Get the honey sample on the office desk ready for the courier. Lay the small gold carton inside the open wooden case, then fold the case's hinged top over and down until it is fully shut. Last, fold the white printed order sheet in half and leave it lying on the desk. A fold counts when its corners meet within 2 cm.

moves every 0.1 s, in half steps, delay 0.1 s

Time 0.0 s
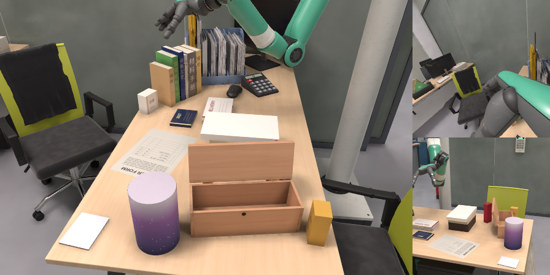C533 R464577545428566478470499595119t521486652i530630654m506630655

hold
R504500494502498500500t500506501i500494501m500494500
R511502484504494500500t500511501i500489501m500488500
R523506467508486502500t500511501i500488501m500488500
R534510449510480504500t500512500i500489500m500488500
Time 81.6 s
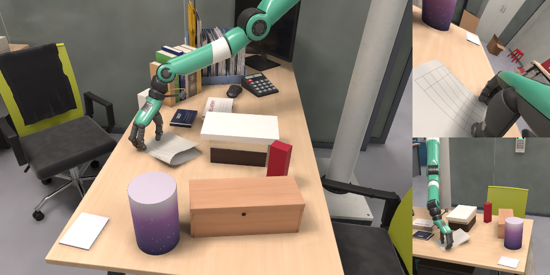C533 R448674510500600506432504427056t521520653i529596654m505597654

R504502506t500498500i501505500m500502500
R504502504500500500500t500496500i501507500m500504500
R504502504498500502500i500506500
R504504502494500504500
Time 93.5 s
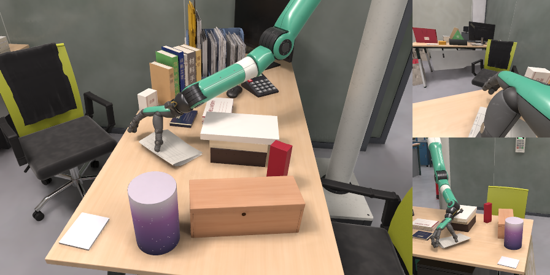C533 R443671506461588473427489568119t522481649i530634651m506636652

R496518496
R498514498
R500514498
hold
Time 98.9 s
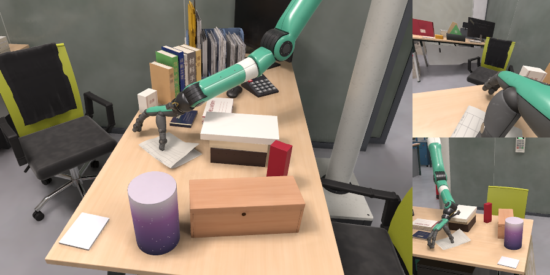C533 R446673515466591478427489567119t522481649i530634651m506636652

R500488500
R502488502
R504488504
R504488504
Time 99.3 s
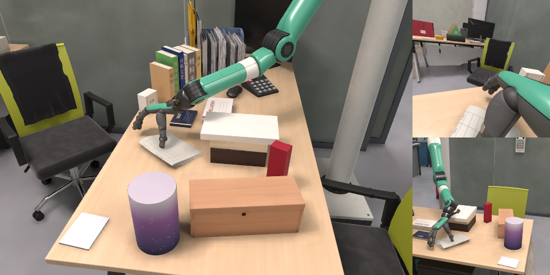C533 R447670515466591477427489567119t522481649i530634651m506636652

R502486504
R504488504
R504488504
R504482502
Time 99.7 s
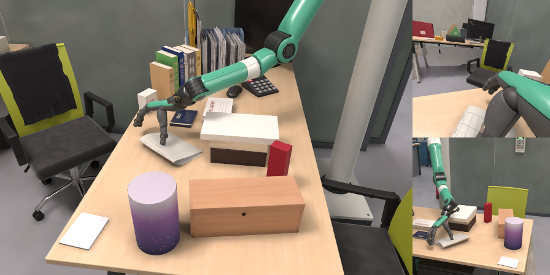C533 R448668516465591477427489567119t522481649i530634651m506636652

R502478502
R502476502
R500476500
R500486500
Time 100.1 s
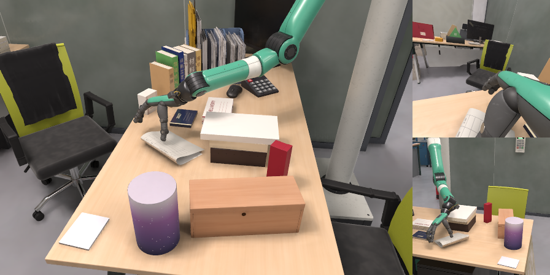C533 R448662516465591477427489567119t522481649i530634651m506636652

hold
hold
hold
R506498488498500498500
R513496474496500496500
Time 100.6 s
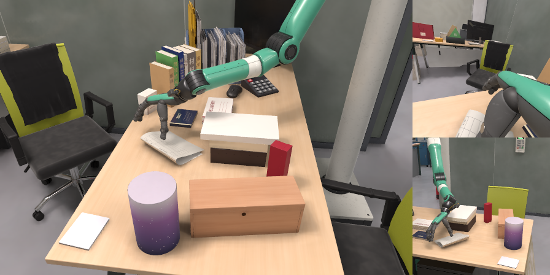C533 R448662516466591477427489567119t522481649i530634651m506636652

R525494455492500494500
R534492439488500490500
R540490427488500488500
R539492423486500486500
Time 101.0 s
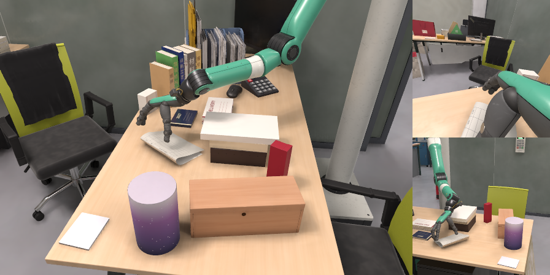C533 R455661505471591471427498568119t522481649i530634651m506636652

R526502439483500485500
R507512462481500485500
R491520478482500487500
R486522490484500489500
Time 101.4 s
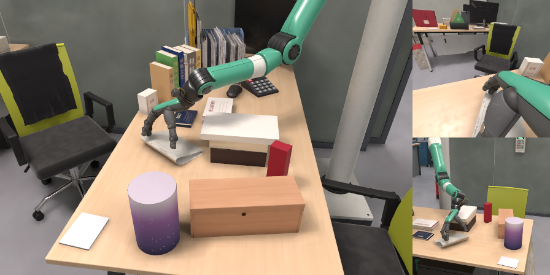C533 R459662492480589460428514567119t522481649i530634651m506636652

R482520495486500488500
R484520495488500488500
R486516496488500492500
R492514502490500494500
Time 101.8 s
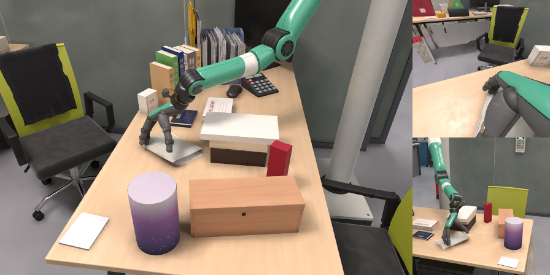C533 R456667490488586451429527565119t522481649i530634651m506636652

R496506502
hold
R500500500
hold
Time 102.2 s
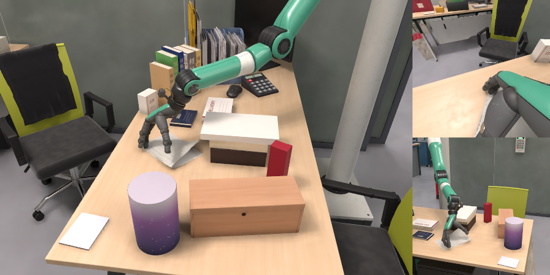C533 R455668490489585448430531564119t522481649i530634651m506636651

hold
hold
hold
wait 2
R502496500502500502500
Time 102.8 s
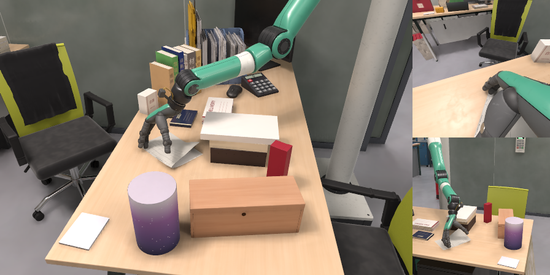C533 R455668490489585448430531564119t522481649i530634651m506636651

R504492500506500504500
R508488500508500506500
R508486500510500506500
R510486500512500508500
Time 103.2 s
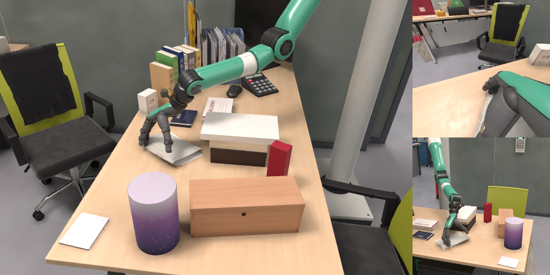C533 R457666491486587453429524566119t522481649i530634651m506636651

R508484500514502510500
R510484498518504513500
R510482496521506517500
R508486498518506513500
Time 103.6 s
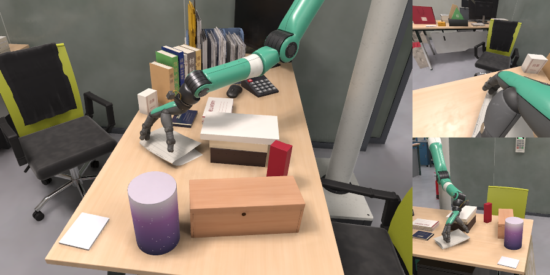C533 R458662491476591465429508570119t522481649i530634651m506636651

R504490498512504510500
R502494498506500506500
hold
hold
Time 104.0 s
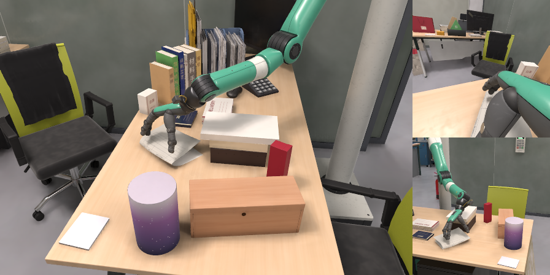C533 R459661491471591471430500571119t522481649i530634651m506636651

hold
R502500504504496498500
R504500510510488496500
R505500518514480492500
R507500522518476489500
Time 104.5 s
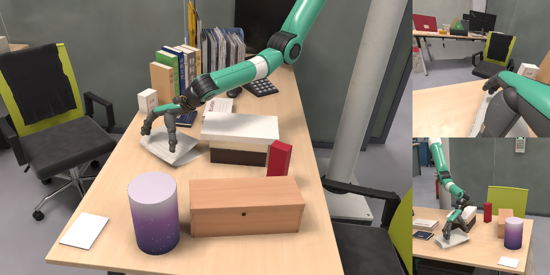C533 R460661492475593474425499567119t522481649i530634651m506636651

R509500524520474489500
R509500522520472491500
R507500524520472491500
R509500524520472489500
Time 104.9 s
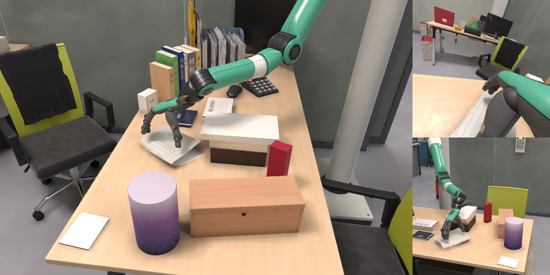C533 R462661498486598484413496550119t522481649i530634651m506636651

R509502522520472489500
R509502522520472489500
R509504522520474491500
R509508520518476495500
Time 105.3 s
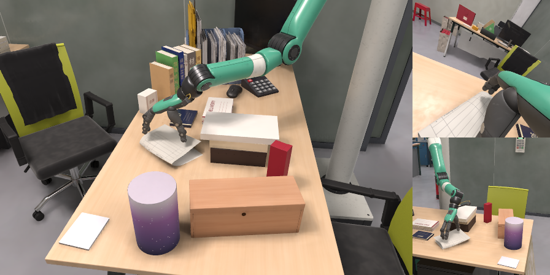C533 R464662504496600498404496529119t522481649i530634651m506636651

R508520512514484504500
R508530502510494514500
R508532494511496524500
R506524492509496528500
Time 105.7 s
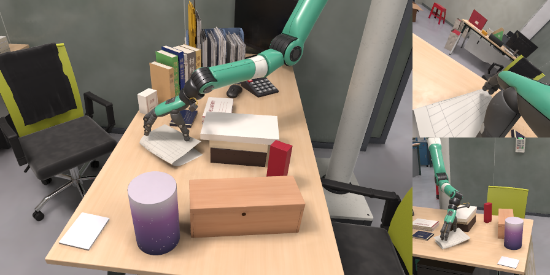C533 R465667506490599508402488519119t522481649i530634651m506636651

R506518492507498524500
R506514494505498518500
R502506494502498510500
hold
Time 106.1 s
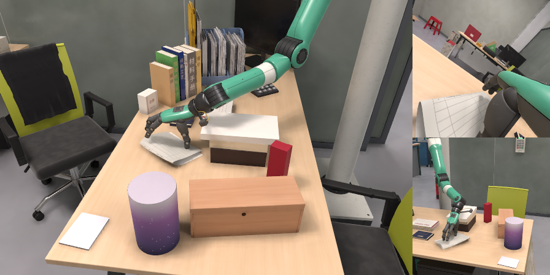C533 R466670504474596512405472515119t522481649i530634651m506636651

hold
hold
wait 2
R498496502498502494500
R496490502496502488500
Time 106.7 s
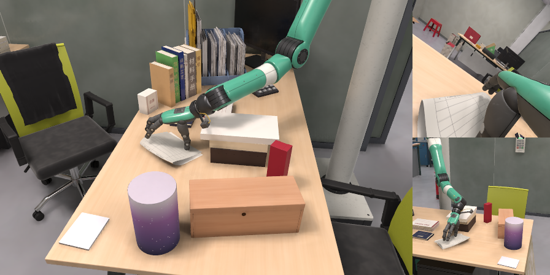C533 R466670504474596512405472516119t522481649i530634651m506636651

R496486502495502484500
R494484502495502480500
R488476498493502478500
R486470496491504478500
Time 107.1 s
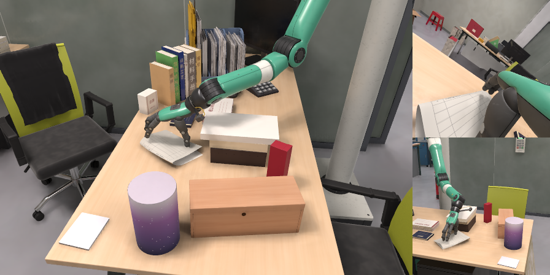C533 R465667505487599509403486518119t522481649i530634651m506636651

R486472490487510484500
R488480486486516492500
R489488484484522501500
R491494482484526507500
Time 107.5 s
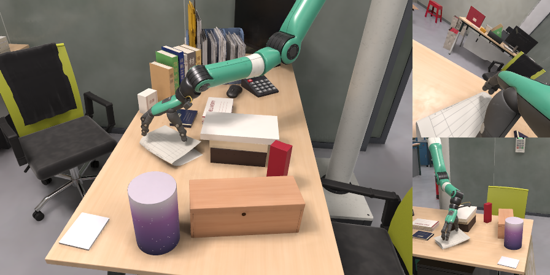C533 R462662502496600500404497528119t522481649i530634651m506636651

R493498482484528509500
R493498482484528509500
R493498482484528509500
R493498482484526509500
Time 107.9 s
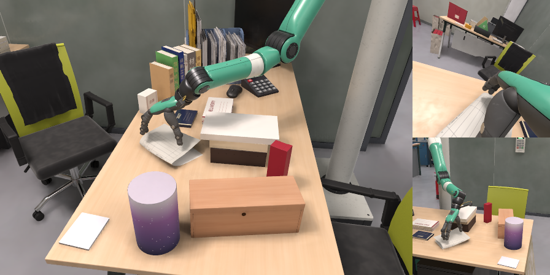C533 R461661497489599489412496548119t522481649i530634651m506636651

R493498482484526509500
R493498482484526509500
R496498486488520506500
R496498490492514504500
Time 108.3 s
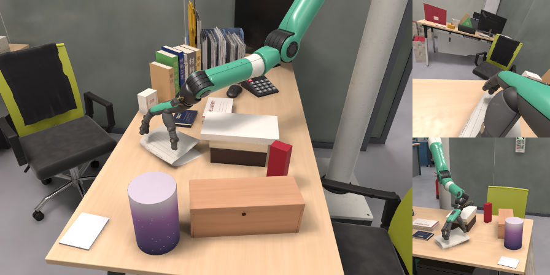C533 R459661493480596480424498565119t522481649i530634651m506636651

R498500494496508502500
hold
hold
hold
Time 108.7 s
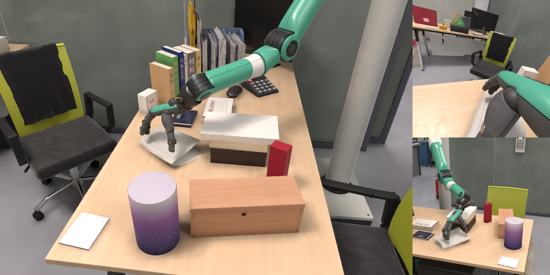C533 R458661492478595478427499569119t522481649i530634651m506636651

R496500502500492504500
R492500502500484508500
R490500504500478512500
R488500504501474516500
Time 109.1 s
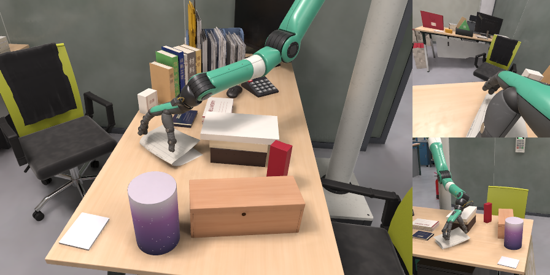C533 R457661492475594476421494560119t522481649i530634651m506636651

R488506502503474516500
R486512500502478514500
R486522496500486508500
R488530492
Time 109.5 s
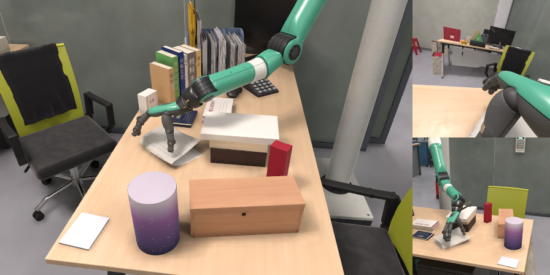C533 R454664492471592473413486547119t522481649i530634651m506636651

R488530488
R488526488
R490524490
R490522492
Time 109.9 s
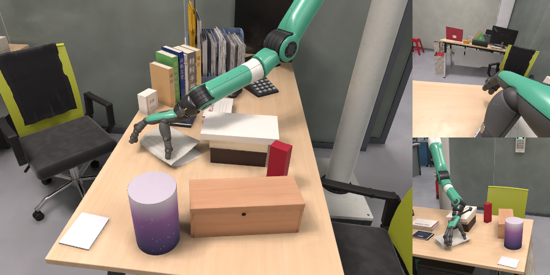C533 R451670490471592473413486547119t522481649i530634651m506636651

R494520494
R498516498
hold
R500502500
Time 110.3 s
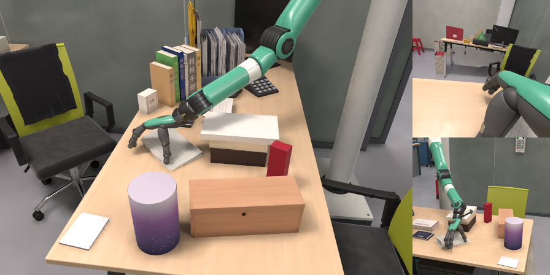C533 R450673489471592473413486547119t522481649i530634651m506636651

hold
hold
hold
hold
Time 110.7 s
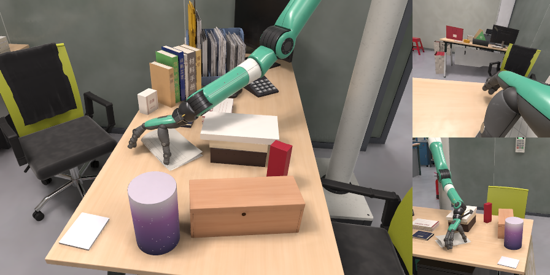C533 R450673489471592473413486547119t522481649i530634651m506636651

hold
hold
hold
hold
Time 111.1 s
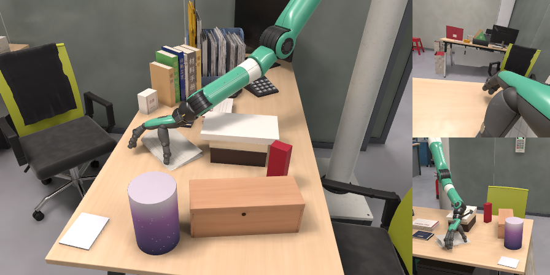C533 R450673489471592473413486547119t522481649i530634651m506636651

hold
R500494500
R502490502
R504486502
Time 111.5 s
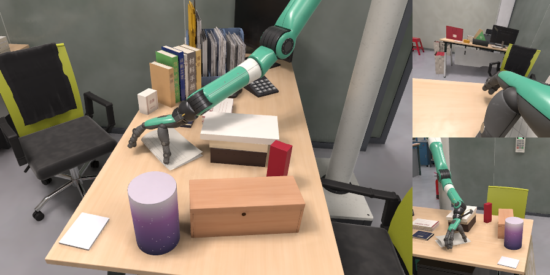C533 R450672489471592473413486547119t522481649i530634651m506636651

R504484502
R504482504
R504482506
R504478506
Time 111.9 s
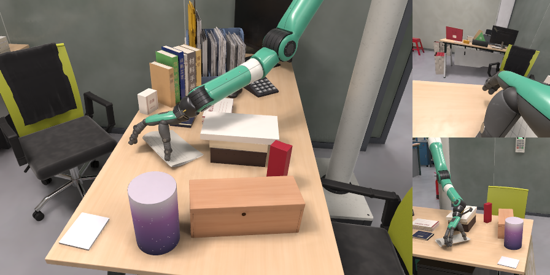C533 R451668490471592473413486547119t522481649i530634651m506636651

R508472506
R510470508500502500500
R512470506500506498500
R516480505500516492500
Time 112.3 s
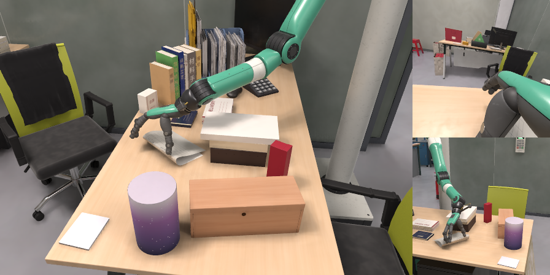C533 R453662492471592473414486549119t522481649i530634651m506636651

R518490503500524488500
R518496503500530486500
R518496503500530486500
R516496501500524488500
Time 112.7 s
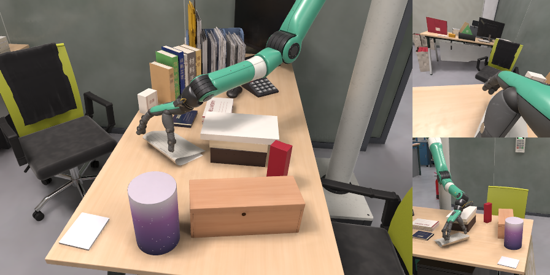C533 R458661493474594478424495565119t522481649i530634651m506636651

R512498502500518492500
hold
hold
hold
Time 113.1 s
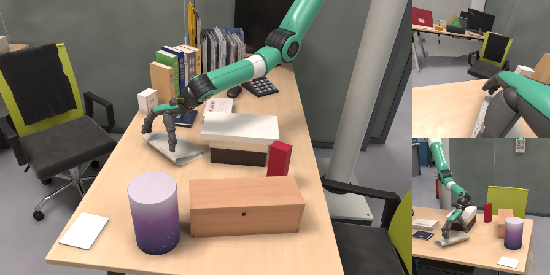C533 R459661493476595480430497571119t522481649i530634651m506636651

R502500504502494498500t500494496i500506496m500505496
R506500510506486498500t498492495i500508494m500508495
R509502518508476498500i500507495
R511504522508470498500t500497498
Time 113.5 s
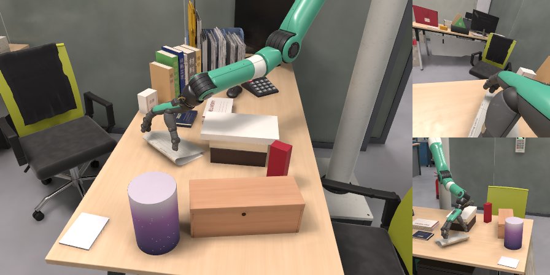C533 R461661495479596481423496563119t520474645i530641646m506643647

R513504524508468496500
R515502522510466496500
R513502522510466498500
R513504522510466498500
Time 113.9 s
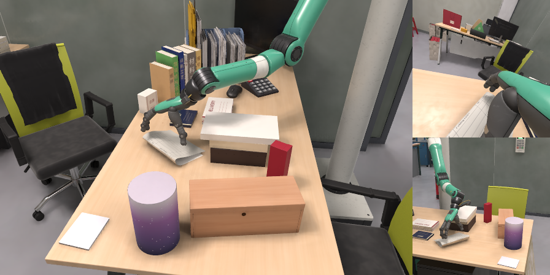C533 R464662500486598484409494541119t521474644i530642645m506644647

R513504524510466496500
R515504524508468496500
R513502522508468496500
R513502522510466496500
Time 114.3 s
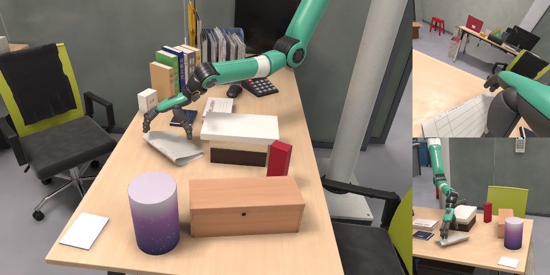C533 R467662505493599489402495516119t521474644i530642645m506644647

R513502522510466496500
R515504524510468496500
R515504522510468498500
R515506520510468498500
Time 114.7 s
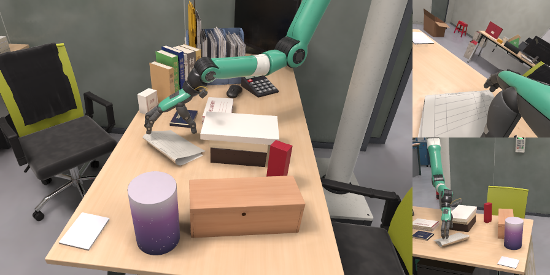C533 R470663510497600495400497491119t521474644i530642645m506644647

R506514514506476496500
R498522506504484496500
R492528496
R488530492
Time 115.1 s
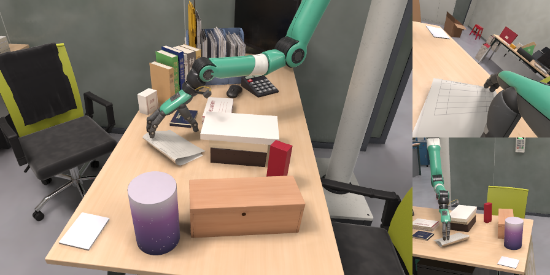C533 R470668512500600499403499477119t521474644i530642645m506644647

R488528490
R488524488
R490522490
R492524492
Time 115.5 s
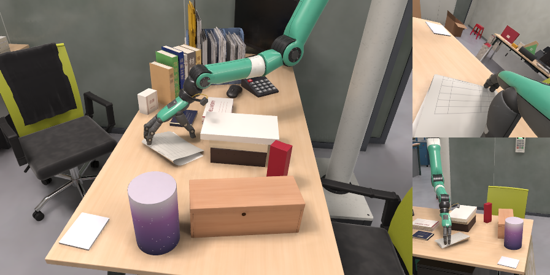C533 R468674510500600499403500478119t521474644i530642645m506644647

R494520494500500500500
R496514498
R498514500500500498500
R500514500500500496500
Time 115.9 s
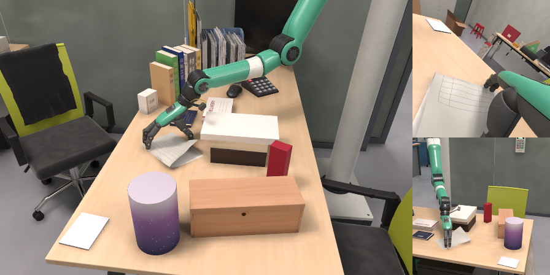C533 R467677509500600499403500477119t521474644i530642645m506644646

R502514500
hold
hold
Rm500499501
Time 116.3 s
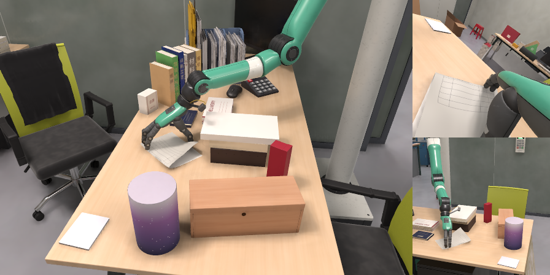C533 R466677509499600499403499478119t521474644i530642645m506644646

Rm501499502
hold
hold
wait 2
R504506502m500498502
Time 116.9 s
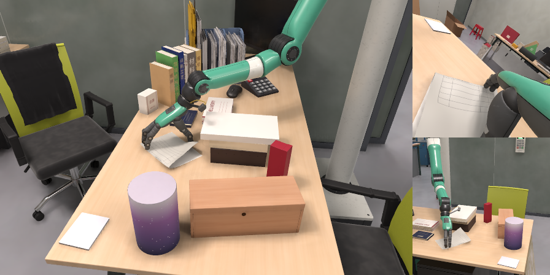C533 R466677509499600499403498478119t521473644i530642645m506644646

R504500502
R504496500502498492500
R502492500
R500490500500500494500
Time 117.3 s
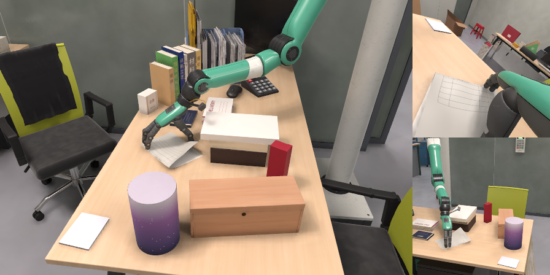C533 R467676509501600500403501477119t521473644i530642645m506644648

R500486500m500499499
R502482502500500496500m500501499
R502482504m500501499
R502482504500500498500
